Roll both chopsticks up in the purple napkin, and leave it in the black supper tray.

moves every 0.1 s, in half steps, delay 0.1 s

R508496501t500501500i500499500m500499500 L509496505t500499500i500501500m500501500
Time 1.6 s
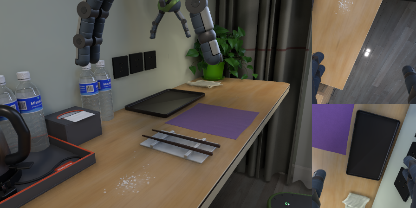C517 R514509504500600500404500529126t500425646i512574647m488574647e579423507 L498510321500600500596500471126t500575645i512426647m488426647e559433361

R504508499497496504500t500509500i500491500m500491500 L506504515500504500500t500491500i500509500m500509500
R496524497491488511500t500512500i500488500m500488500 L500516530500508502500t500488500i500512500m500512500
R487542494488478520500t500511500i500489500m500489500e520570501 L497530551500516502500t500489500i500511500m500511500
R483552492485468526500t500510499i500490499m500490499e528590500 L495540565500520502500t500489500i500511500m500511500
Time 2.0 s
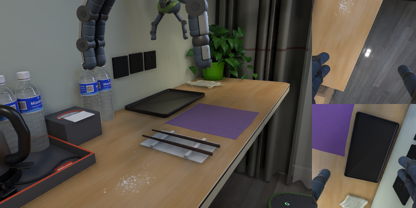C517 R513512504496600497403496524108t500436646i512562647m488562647e581428508 L497512324500600500595500468109t500564646i512438647m488438647e559436363

R483558492484464530500t500511500i500489500m500489500e527586503 L496546575500524502500t500489500i500511500m500511500
R487564490482456533500t500511500i500489500m500489500 L497552587500528502500t500489500i500511500m500511500
R494570489483444537500t500512500i500488500m500488500 L505562602501534504500t500490500i500510500m500510500
R507572491487430538500t500511500i500489500m500489500 L517570615502538502500t500495500i500504500m500504500
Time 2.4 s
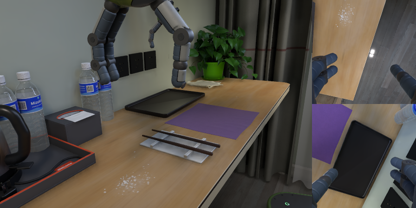C517 R509523502481597485402481502082t500450646i512549647m488549647e586443508 L496521336499600500589501454084t500551646i512450647m488450647e563450372

R527566494493420537500t500511500i500489500m500489500 L532572621502542502500t500499500
R546554500502414534500t500511500i500488500m500488500 L548564619500544502500t500496500i500503500m500503500
R570542507512410527500t500512500i500488500m500488500 L565556612500546502500t500487499i500510500m500510500
R587530515521408519500t500512500i500488500m500488500 L578548605500546500500t500498500i500502500m500502500
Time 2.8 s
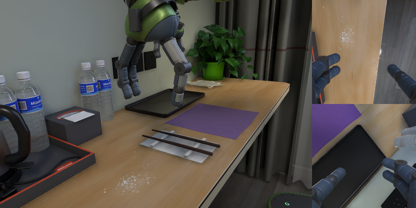C517 R513533501473592473416464460055t500463646i512535647m488535647e600465507 L502532355498600501575502434073t500545646i512455647m488455647e575469385

R602522523528406514500t500512500i500488500m500488500 L591540597500544500500
R611514528536406509500t500503499i500498499m500498499 L599534590500544498500
R615510533541406507500t500510497i500492498m500492498 L604530583498544500500
R616504539545408504500t500505500i500495500m500495500 L607526577498546498500
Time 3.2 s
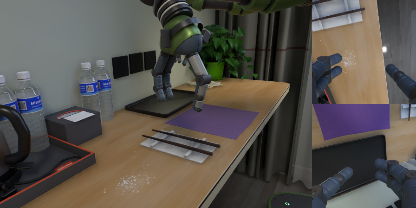C517 R530536505480595477451470418036t500473645i512526646m488526646e619481504 L516538370499600501557502418074t500546646i512455647m488455647e593485394

R615502543545410502500t500508498i500493499m500493499 L607526575498546498500
R608504542544410500500t500499501i500500501m500500501 L602526573498544498500
R602508541542412500500t500503500i500497500m500497500 L597528576500544500500
R592516538538412501500t500510497i500492498m500492498 L591530577500544500500
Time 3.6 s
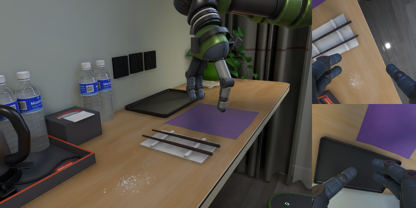C517 R548537512487599492498492400026t500478645i512522646m488522646e640492503 L533542382500600500535500406075t500546646i512455647m488455647e613493399

R585522535533414502500t500501500i500498500m500498500 L585534580500544500500
R577528530527414503500t500496502i500502501m500502501 L578538585500544500500
R572534527522414501500 L572544589500544500500
R565538522518412502500t500497501 L567548594500546500500
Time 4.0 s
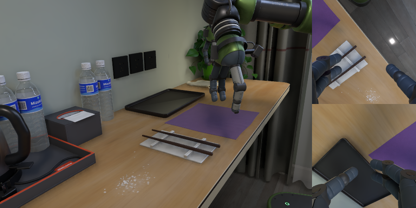C517 R560541517487599503544508411024t500479645i512520647m488520647e661496504 L545548395500600500511500401075t500546646i512455647m488455647e629496401

R563540520516412502500 L565550596500546500500
R561540518514414502500 L563548595500544500500
R556538515512420502500 L558546589502540500500
R548532514512432502500 L550540576502534500500
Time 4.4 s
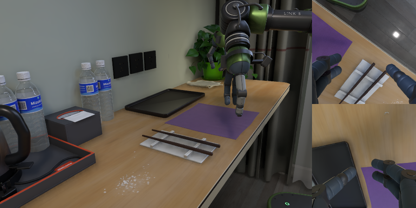C517 R570547520485599504580514442025t500478645i512521647m488521647e678497504 L555556411500600499486499401075t500546646i512454647m488454647e639497399

R538524509508448503500 L538530558502526500500
R525514507506464503500 L525520537502518500500
L515510520
hold
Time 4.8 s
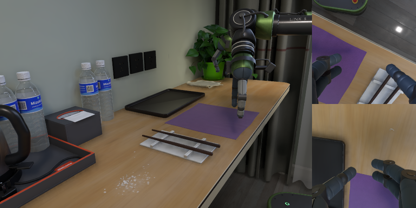C517 R574551522483598505592518464025t500478645i512521647m488521647e686496503 L560561418500600500474500403075t500546646i512454647m488454647e642497398

hold
L502500500500500500500
hold
R502500500
hold
R502500500 B500502498
B502511492
